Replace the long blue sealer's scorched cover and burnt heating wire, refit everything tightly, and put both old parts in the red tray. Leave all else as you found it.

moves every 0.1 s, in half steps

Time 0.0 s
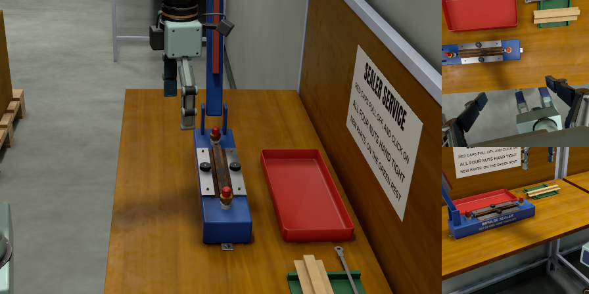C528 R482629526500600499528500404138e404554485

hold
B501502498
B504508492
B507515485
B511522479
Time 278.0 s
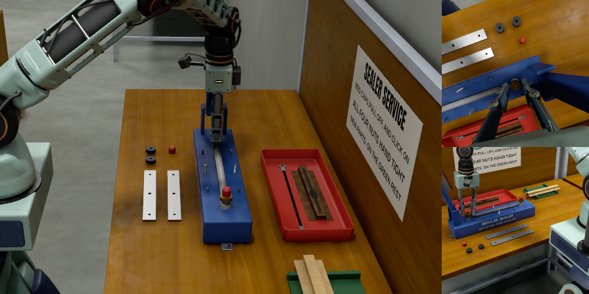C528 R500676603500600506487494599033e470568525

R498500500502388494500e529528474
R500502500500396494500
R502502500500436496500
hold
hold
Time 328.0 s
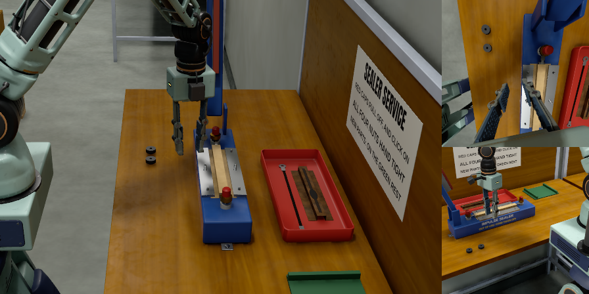C528 R483675583500600499592500540036e451550521

R441522582500462500500
R441522582502462500500
R439522584502460500500
R440522578500462500500
R446520573500466500500
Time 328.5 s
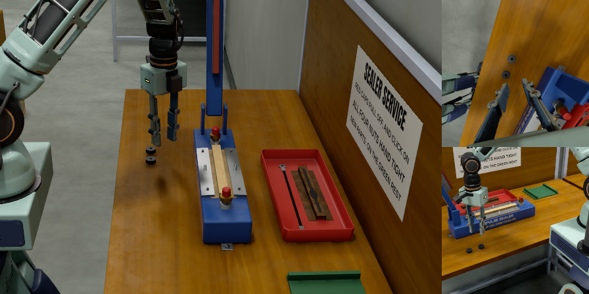C528 R467681605500600499572501570036e454556535

R454518563502470500500
R459520554502472500500
R472522538502478500500
R483524523502482500500
R493516510
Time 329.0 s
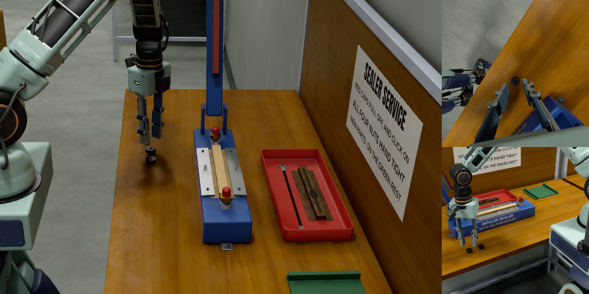C528 R458687616500600500555500584036e455563546

R498506504
R500500500500500500500
hold
hold
R500512498
R500524498
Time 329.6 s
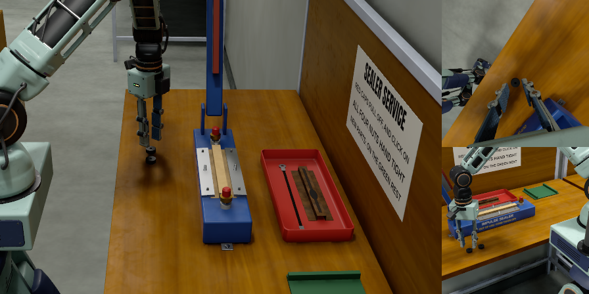C528 R458689616500600500554500584036e456563546

R500526498
R502522498
R502518500
R500516500
hold
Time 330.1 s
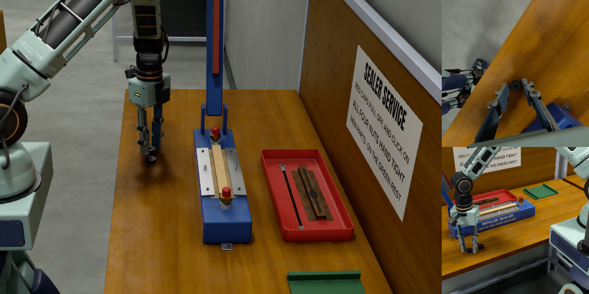C528 R458694615500600500555500584036e457566549

R500502500
hold
hold
R500500500500500500464
hold
hold
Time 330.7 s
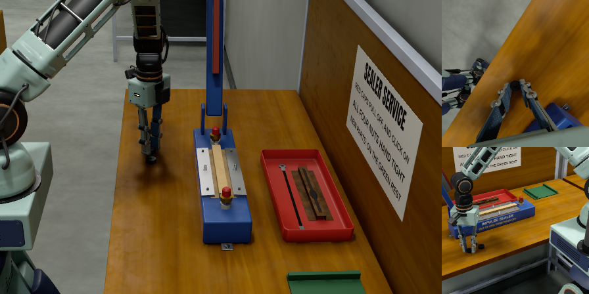C528 R458694615500600500555500584025e457566549

hold
hold
hold
R500498500
R500488500500496500500
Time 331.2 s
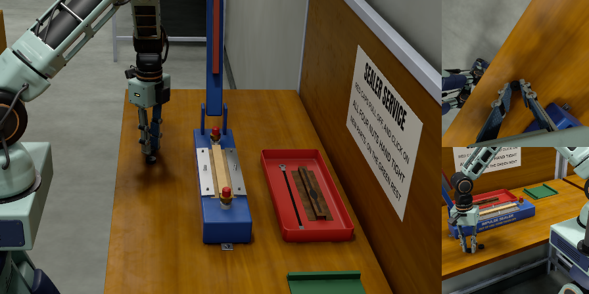C528 R458694615500600500554500584024e457566549

R500474498500494500500
R506464494500490500500
R517462485500484500500
R534464470500480502500
R546468457500478502500
